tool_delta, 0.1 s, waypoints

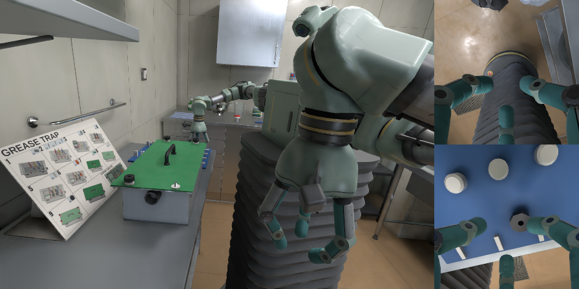R -83 419 1187, 1 100 0, 77 -1 63, 50, tips 0 -33 146, 29 17 146, -28 16 146. L 130 216 247, 0 100 0, -100 0 -6, 34, tips 0 25 147, 21 -13 146, -22 -13 147. Base. Camera 492, 2 32 95, 100 -7 0

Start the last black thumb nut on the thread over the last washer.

R509519526501501489499t500500500i500499500m500499500 L500500500500500500501t500501500i500500500m499500500 B500500500
